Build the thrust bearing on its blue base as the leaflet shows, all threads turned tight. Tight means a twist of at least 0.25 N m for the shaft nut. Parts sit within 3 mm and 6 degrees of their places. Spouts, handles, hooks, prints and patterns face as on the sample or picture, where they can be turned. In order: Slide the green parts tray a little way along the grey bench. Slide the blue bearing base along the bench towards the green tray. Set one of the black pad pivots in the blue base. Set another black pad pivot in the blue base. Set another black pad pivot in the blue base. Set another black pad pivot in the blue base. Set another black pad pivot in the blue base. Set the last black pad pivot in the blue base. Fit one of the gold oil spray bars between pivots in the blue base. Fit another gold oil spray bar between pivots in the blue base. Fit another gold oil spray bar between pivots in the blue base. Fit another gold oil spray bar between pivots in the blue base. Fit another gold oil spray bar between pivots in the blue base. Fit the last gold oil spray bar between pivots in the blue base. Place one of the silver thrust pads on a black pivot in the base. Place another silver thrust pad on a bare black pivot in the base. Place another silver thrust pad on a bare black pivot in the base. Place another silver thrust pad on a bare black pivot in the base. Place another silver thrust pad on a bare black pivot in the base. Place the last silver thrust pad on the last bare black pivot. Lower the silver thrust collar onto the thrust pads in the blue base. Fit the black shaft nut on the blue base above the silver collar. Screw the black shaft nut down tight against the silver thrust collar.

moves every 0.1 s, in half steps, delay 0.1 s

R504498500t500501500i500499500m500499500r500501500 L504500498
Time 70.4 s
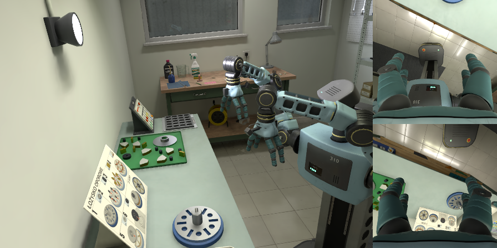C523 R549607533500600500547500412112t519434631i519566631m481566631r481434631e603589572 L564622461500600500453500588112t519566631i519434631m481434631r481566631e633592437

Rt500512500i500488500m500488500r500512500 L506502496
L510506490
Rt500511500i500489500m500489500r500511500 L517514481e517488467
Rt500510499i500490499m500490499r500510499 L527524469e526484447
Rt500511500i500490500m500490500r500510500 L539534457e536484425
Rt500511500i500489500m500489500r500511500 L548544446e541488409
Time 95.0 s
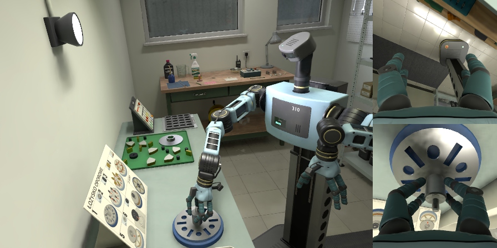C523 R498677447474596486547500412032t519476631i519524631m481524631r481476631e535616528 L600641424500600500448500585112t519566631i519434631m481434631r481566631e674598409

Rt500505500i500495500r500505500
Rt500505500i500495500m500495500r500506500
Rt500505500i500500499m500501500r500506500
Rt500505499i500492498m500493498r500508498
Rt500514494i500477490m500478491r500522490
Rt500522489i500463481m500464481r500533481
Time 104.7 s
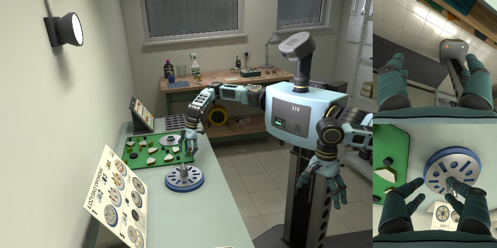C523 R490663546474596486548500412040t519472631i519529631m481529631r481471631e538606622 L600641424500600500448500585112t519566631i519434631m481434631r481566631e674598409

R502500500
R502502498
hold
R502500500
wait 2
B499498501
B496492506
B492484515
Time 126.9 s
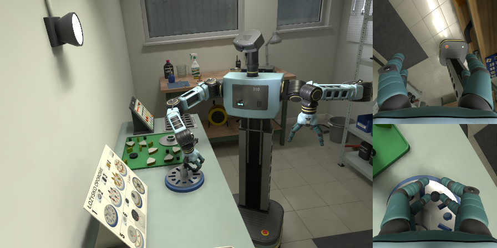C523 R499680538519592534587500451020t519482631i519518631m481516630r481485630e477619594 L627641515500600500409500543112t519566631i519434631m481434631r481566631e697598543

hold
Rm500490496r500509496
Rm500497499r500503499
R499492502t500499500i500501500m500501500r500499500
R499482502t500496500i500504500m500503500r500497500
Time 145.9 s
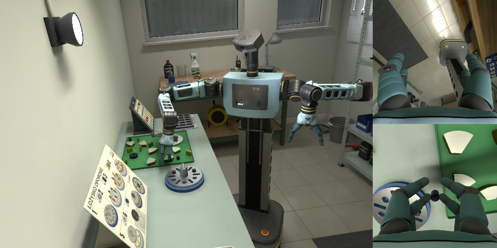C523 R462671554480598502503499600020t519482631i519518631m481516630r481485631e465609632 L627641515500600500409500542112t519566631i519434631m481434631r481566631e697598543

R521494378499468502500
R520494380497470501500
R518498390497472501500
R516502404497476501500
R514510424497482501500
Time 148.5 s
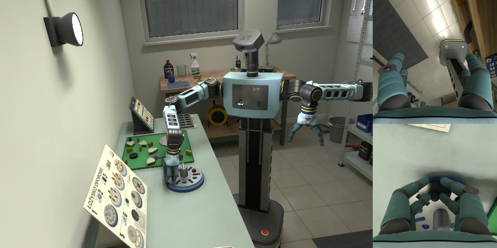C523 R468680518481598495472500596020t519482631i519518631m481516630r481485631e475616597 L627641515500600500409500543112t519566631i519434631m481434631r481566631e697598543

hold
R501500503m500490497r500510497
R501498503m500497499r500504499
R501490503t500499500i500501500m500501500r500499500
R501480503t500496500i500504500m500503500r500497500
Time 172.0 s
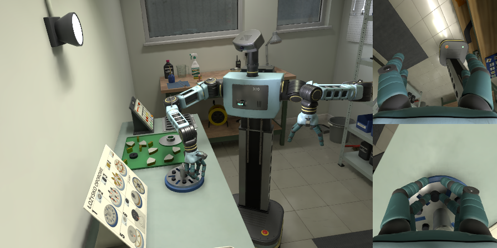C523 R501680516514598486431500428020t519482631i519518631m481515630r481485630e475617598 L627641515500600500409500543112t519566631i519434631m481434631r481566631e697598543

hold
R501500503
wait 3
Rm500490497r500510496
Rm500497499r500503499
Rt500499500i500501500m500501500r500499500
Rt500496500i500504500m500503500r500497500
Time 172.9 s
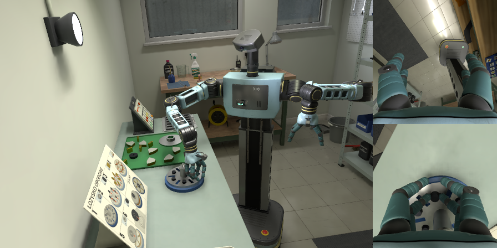C523 R501680516514598486431500428020t519482631i519518631m481516631r481484630e475617598 L627641515500600500409500543112t519566631i519434631m481434631r481566631e697598543

Rt500495500m500504500r500496500
hold
Rr500498500
Rm500502500
hold
R499492502
R499480502
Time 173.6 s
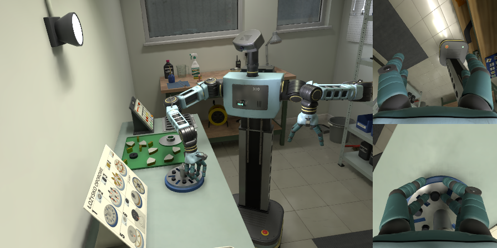C523 R501680516514598486431500428029t519477631i519522631m481520631r481480631e475617598 L627641515500600500409500543112t519566631i519434631m481434631r481566631e697598543

R498462503500502500500t500501500m500501500r500499500
R495446504500506500500r500498500
R483428510500512500500
R469420517500520500500m500501501
R441424532500528500500
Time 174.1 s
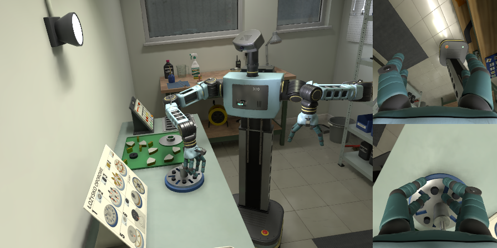C523 R500672517514598486428500430029t519477631i519522631m481521631r481479631e473614599 L627641515500600500409500543112t519566631i519434631m481434631r481566631e697598543

R415440545500532500500
R394466558500536500500
R387484565501538498500
R386496569500542500500
R387498572500542500500e482486575
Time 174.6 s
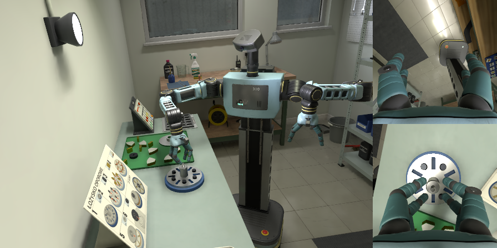C523 R482661526510598482414500449028t519477631i519522631m481522632r481478631e468609612 L627641515500600500409500543112t519566631i519434631m481434631r481566631e697598543

R388500573502544501500
R389500576502544501500
R392500578502546501500
R395500581502546501500
R399498583500546500500
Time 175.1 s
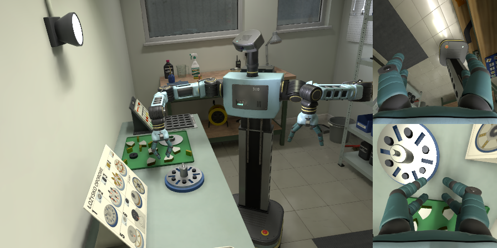C523 R458661542504598480402500480028t519477631i519522631m481522632r481478631e465607629 L627641515500600500409500543112t519566631i519434631m481434631r481566631e697598543

R399498586500546500500
R401498590500546500500
R403500591502546501500
R406500593502546501500
R408498594502544501500
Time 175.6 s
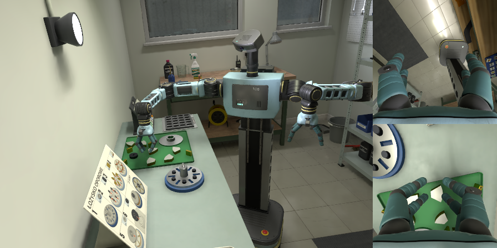C523 R435661560498598480401501515028t519477631i519522631m481522632r481478631e466606642 L627641515500600500409500543112t519566631i519434631m481434631r481566631e697598543

R411498596502544501500
R413498600501544503500
R416498603501542503500
R419500607502542501500
R421502606502540501500
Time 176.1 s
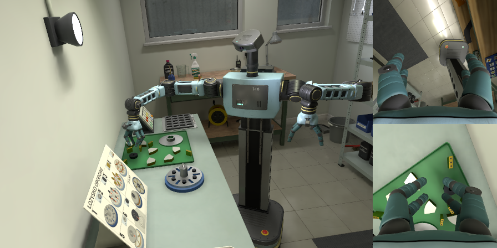C523 R415661581491598482411500546028t519477631i519522631m481522632r481478631e468605651 L627641515500600500409500543112t519566631i519434631m481434631r481566631e697598543

R425510604502538501500
R436526592499532502500
R450542575499528502500
R468552553502522501500
R482552533502518501500
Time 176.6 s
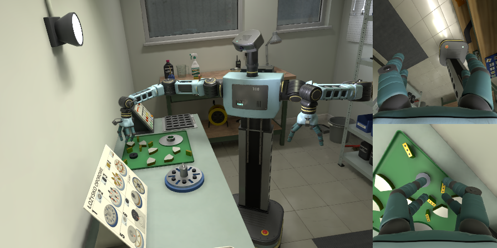C523 R399665602487598485427501568028t519478631i519522631m481522632r481478631e469604655 L627641515500600500409500543112t519566631i519434631m481434631r481566631e697598543

R490546518502512501500
R497536508
R501524503
R503514502
R502508501
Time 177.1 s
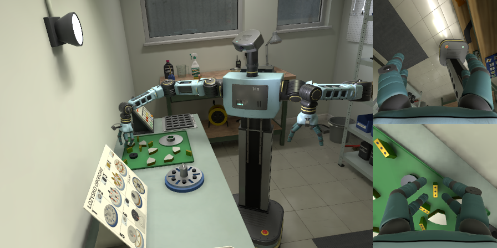C523 R396675606486598487433500574028t519478631i519522631m481522632r481478631e468606653 L627641515500600500409500543112t519566631i519434631m481434631r481566631e697598543

hold
hold
hold
R502510501
R502522501
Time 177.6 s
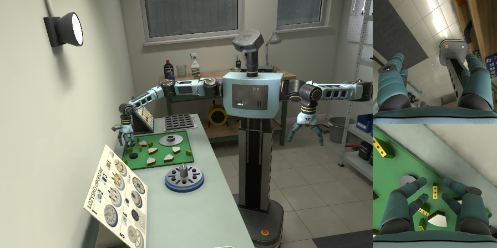C523 R396676606485598487433500574028t519478631i519522631m481522632r481478631e468606653 L627641515500600500409500543112t519566631i519434631m481434631r481566631e697598543

R502530501
R502530501
R502524501
R502516501
hold
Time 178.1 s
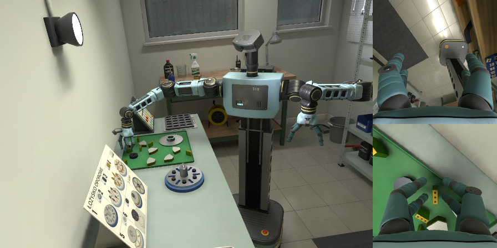C523 R396682606486598487433500574028t519478631i519522631m481522632r481478631e468607651 L627641515500600500409500543112t519566631i519434631m481434631r481566631e697598543

hold
hold
Rt500507500i500493500m500492500r500508501
Rm500485496r500514496
Rr500514495
Rm500486495r500514495
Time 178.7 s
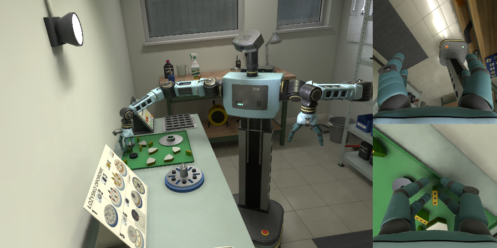C523 R396683606486598487433500574018t519483631i519517631m481514630r481486630e468608651 L627641515500600500409500542112t519566631i519434631m481434631r481566631e697598543

Rm500486494r500514494
Rr500513494
hold
Rr500513494
hold
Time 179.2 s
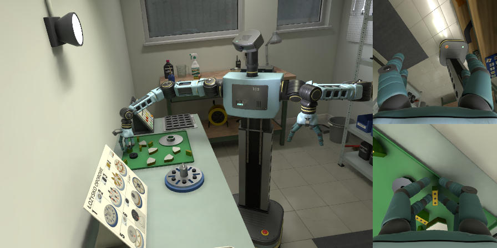C523 R396683606485598487433500574015t519484631i519515631m481512630r481489629e468608651 L627641515500600500409500543112t519566631i519434631m481434631r481566631e697598543

hold
hold
hold
R504498501
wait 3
R502490501
R502480501
R502466501
R507454497499502502500
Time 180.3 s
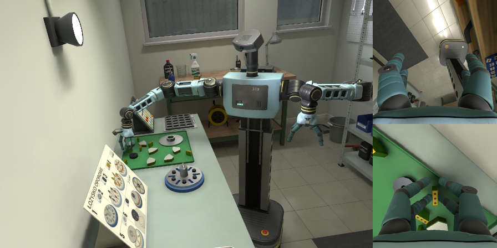C523 R396682606485598487433500574015t519484631i519515631m481512630r481489629e468607652 L627641515500600500409500543112t519566631i519434631m481434631r481566631e697598543

R522446479499506502500
R541448455499510502500
R564460430499516502500
R580472409498522503500
R590482399498524503500
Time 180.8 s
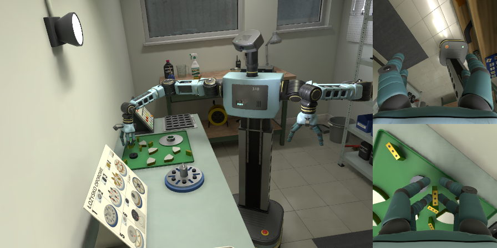C523 R402672600484598487437500578015t519484631i519515631m481512630r481489629e469605655 L627641515500600500409500543112t519566631i519434631m481434631r481566631e697598543

R593488394498526503500
R593490394499528504500
R593490394498530506500
R594490397498530506500e484508443 Le499500502
R594490397497532505500
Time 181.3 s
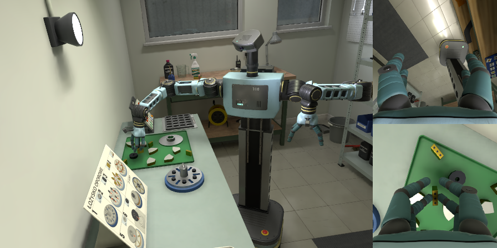C523 R421670578477597491454498589015t519484631i519515631m481512630r481489629e467606651 L627641515500600500409500543112t519566631i519434631m481434631r481566631e697598543

R594490397497532505500
R594492397499532504500
R594492397499530504500
R592490396499530504500
R592490396499528504500
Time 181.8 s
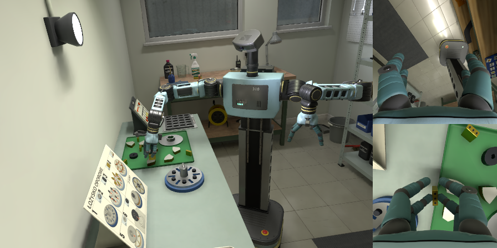C523 R441668555472596496476497597015t519484631i519515631m481512630r481489629e465609633 L627641515500600500409500543112t519566631i519434631m481434631r481566631e697598543

R594492397499526504500e520508377
R585496406499522504500e527506385
R576500419499520504500e531504395
R560508435499516502500
R547514450499512502500
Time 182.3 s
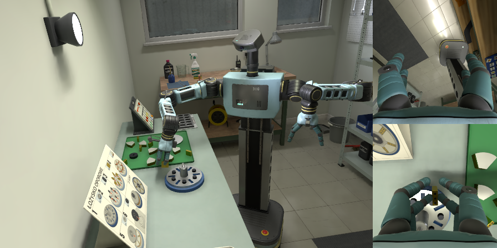C523 R459667533468595502495497600015t519484631i519515631m481512630r481489629e469611609 L627641515500600500409500542112t519566631i519434631m481434631r481566631e697598543

R531522470
R516524487
R505522496
R502514501
R501508503
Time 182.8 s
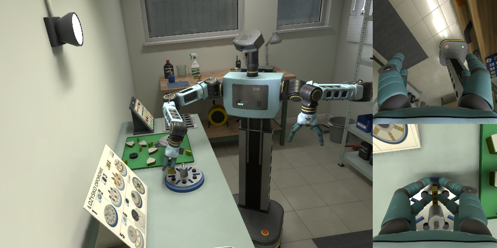C523 R466672526468595503501497600015t519484631i519515631m481512630r481489629e473613600 L627641515500600500409500543112t519566631i519434631m481434631r481566631e697598543

R501504503500502500500
hold
hold
hold
hold
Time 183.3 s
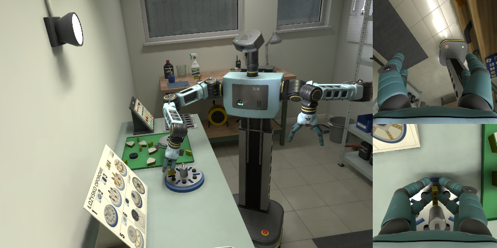C523 R466673526468595504501497600015t519484631i519515631m481512630r481489629e473613600 L627641515500600500409500543112t519566631i519434631m481434631r481566631e697598543

hold
R499500504
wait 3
R499504504501498503500
R501510506501498506500
R501514506501498506500
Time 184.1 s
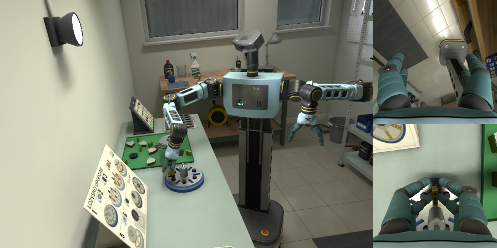C523 R465674526467594504501496600015t519484631i519515631m481512630r481489629e473613600 L627641515500600500409500543112t519566631i519434631m481434631r481566631e697598543

R502512504
R502508504500500500500
R503506502499500494500
R501506503500500486500
R494508501500500478500
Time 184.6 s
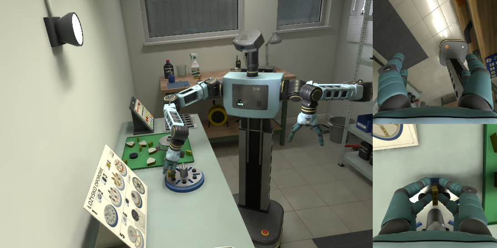C523 R466676527467594504500496600015t519484631i519515631m481512630r481489629e473614600 L627641515500600500409500543112t519566631i519434631m481434631r481566631e697598543

R491510503500500478500
R491512503500500483500
R493510503
R498508503499500494500
hold
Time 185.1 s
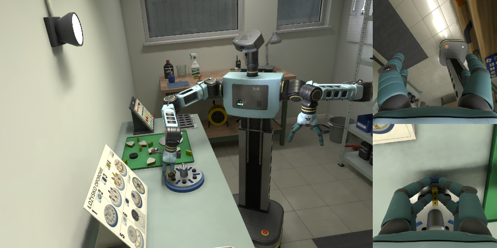C523 R465679527479598504500496600015t519484631i519515631m481512630r481489629e473616601 L627641515500600500409500542112t519566631i519434631m481434631r481566631e697598543

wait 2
Rm500490496r500510496
Rm500497499r500503499
Rt500499500i500501500m500501500r500499500
Rt500496500i500504500m500503500r500497500
Rt500495500i500505500m500504500r500496500
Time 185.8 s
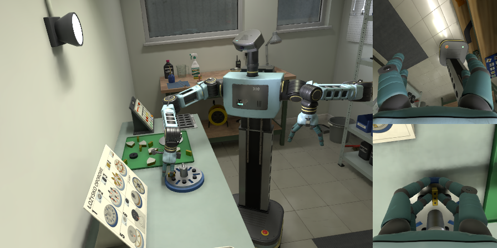C523 R465679527479598504500496600015t519484631i519515631m481513630r481487629e473616601 L627641515500600500409500543112t519566631i519434631m481434631r481566631e697598543

hold
hold
Rm500502500
R502498501m500503500r500498501
R502492501m500503501r500497502
R501480503
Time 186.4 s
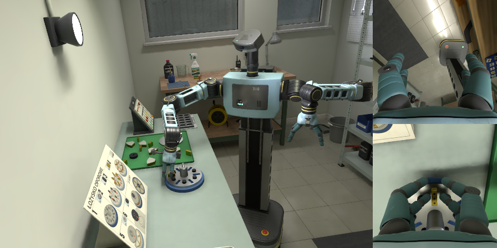C523 R465679527479598504500496600024t519479631i519520631m481518630r481483629e473616601 L627641515500600500409500543112t519566631i519434631m481434631r481566631e697598543

R498464506500502500500r500497501
R494452513500506500500
R480454535500514500500m500501500
R467462562500524500500
R452476586500534500500
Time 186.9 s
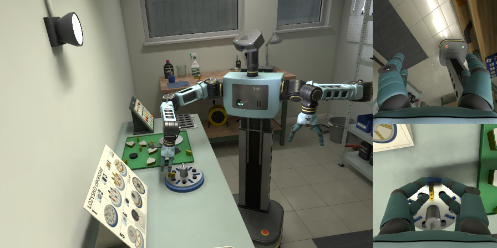C523 R463671530480598505505496600025t519479631i519520631m481520631r481480631e471613603 L627641515500600500409500543112t519566631i519434631m481434631r481566631e697598543

R445486600500542500500
R444494602498544499500
R446496599500546500500
R448498596500544500500
R450500592500546500500
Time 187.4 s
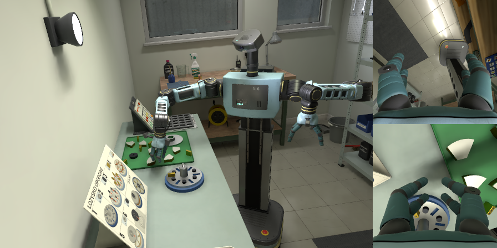C523 R451669551482598510535497594025t519479631i519520631m481520631r481480631e466611620 L627641515500600500409500543112t519566631i519434631m481434631r481566631e697598543

R453498589500544500500
R453498589500546500500
R456498588500546500500
R457498587499546502500
R458498585499544502500
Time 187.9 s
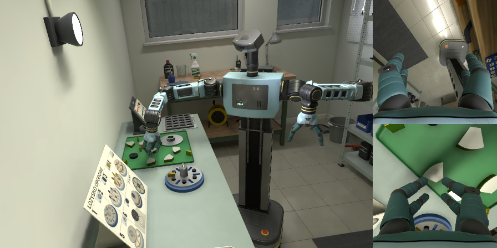C523 R441669570486598514565498576025t519479631i519520631m481520631r481480631e465609635 L627641515500600500409500543112t519566631i519434631m481434631r481566631e697598543

R458498585499544502500
R458498585500544500500
R457498587502546501500
R456498588502546501500
R454498590501546503500
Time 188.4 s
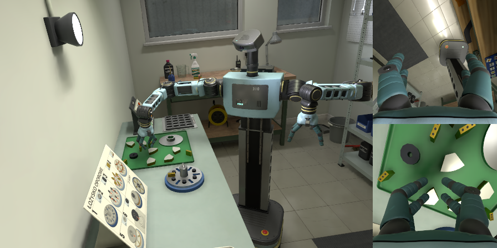C523 R431669588491598518587499550025t519479631i519520631m481520631r481480631e467606647 L627641515500600500409500543112t519566631i519434631m481434631r481566631e697598543

R452498593499544502500
R452498593499544502500
R453502592500540500500
R457506582502536501500
R464512570502530501500
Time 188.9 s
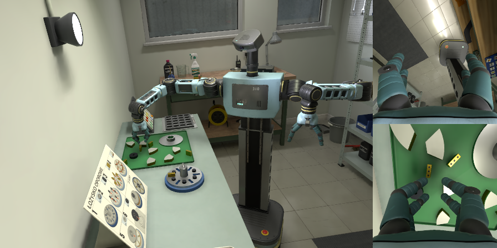C523 R421669608497598519598499520025t519479631i519520631m481520631r481480631e469604656 L627641515500600500409500543112t519566631i519434631m481434631r481566631e697598543

R472518554501522503500
R483524535501514503500
R494524520501508503500
R500520507500504500500
R502514501500502500500
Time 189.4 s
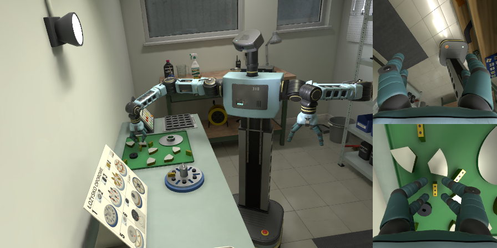C523 R416674617499598520600500506025t519479631i519520631m481520631r481480631e470603658 L627641515500600500409500543112t519566631i519434631m481434631r481566631e697598543

R503508499
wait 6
R503498499
hold
hold
R502512501500498500500
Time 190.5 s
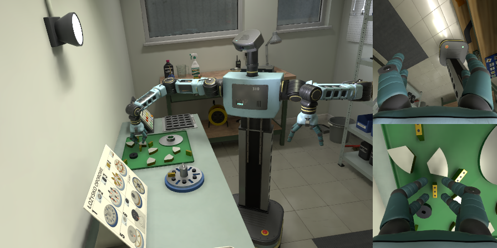C523 R416675617499598520600500505025t519479631i519520631m481520631r481480631e470603658 L627641515500600500409500543112t519566631i519434631m481434631r481566631e697598543

R503524502
R502532504
R501532503
R501526503
R502518501
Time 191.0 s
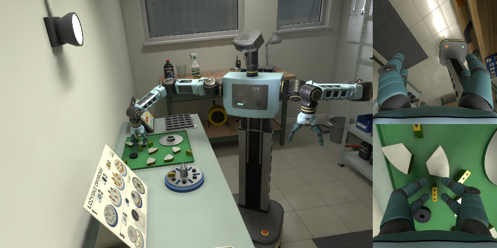C523 R416680617499598520600500506025t519479631i519520631m481520631r481480631e470604657 L627641515500600500409500543112t519566631i519434631m481434631r481566631e697598543

hold
hold
hold
Rt500505499i500495500m500492500r500508500
Rt500505500m500486495r500514495
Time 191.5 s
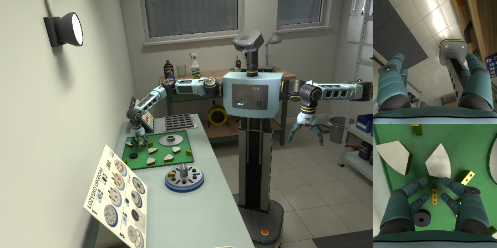C523 R416683617499598520600500506024t519479631i519520631m481520631r481480631e469605656 L627641515500600500409500543112t519566631i519434631m481434631r481566631e697598543

Rm500486495r500514495
Rm500486494r500514494
Rm500486494r500514494
hold
Rr500513494
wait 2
R502492501
R502484501
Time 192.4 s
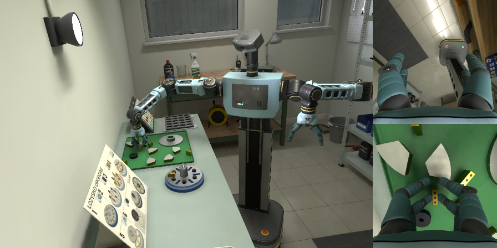C523 R416683617499598520600500506015t519484631i519515631m481512629r481489629e469605656 L627641515500600500409500543112t519566631i519434631m481434631r481566631e697598543

R502466501
R507452497
R524446480500504500500
R546450459501508498500
R572462435503512499500
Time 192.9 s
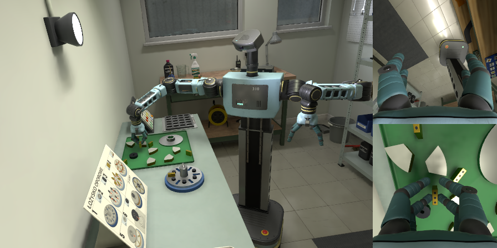C523 R418675615499598520600500505015t519484631i519515631m481512629r481489629e470603658 L627641515500600500409500543112t519566631i519434631m481434631r481566631e697598543

R589474418506516499500
R601484407506520499500
R605488402506522499500
R606490403507522497500
R603490404507524497500
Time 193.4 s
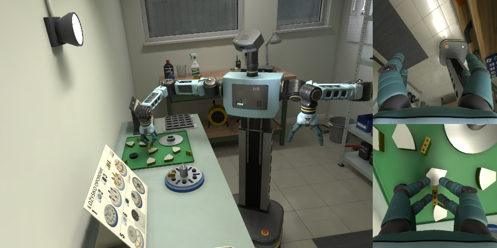C523 R437670597502597524600500492015t519484631i519515631m481512629r481489629e469605654 L627641515500600500409500543112t519566631i519434631m481434631r481566631e697598543

R603492404507524497500e481518426
R603492404507524497500e485514419
R603492404507524497500
R603492404505524496500
R603492404505524496500
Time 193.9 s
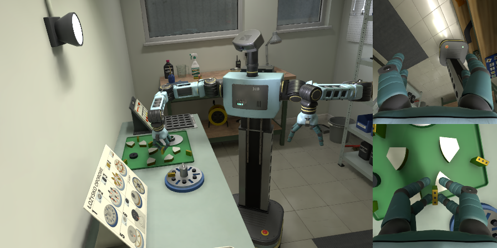C523 R459669576507596528597500474015t519484631i519515631m481512629r481489629e465609638 L627641515500600500409500543112t519566631i519434631m481434631r481566631e697598543

R603492404505524496500
R603492404505522496500
R602492405503522495500
R594496414502518497500
R584500425502516497500
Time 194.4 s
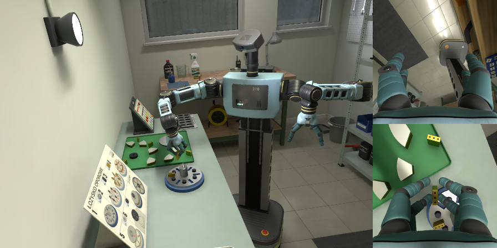C523 R481667555515594531591499458015t519484631i519515631m481512629r481489629e467613617 L627641515500600500409500543112t519566631i519434631m481434631r481566631e697598543

R567508439501512498500
R551516455501510498500e522506447
R531522473
R516524487498504499500
R505520496498502499500
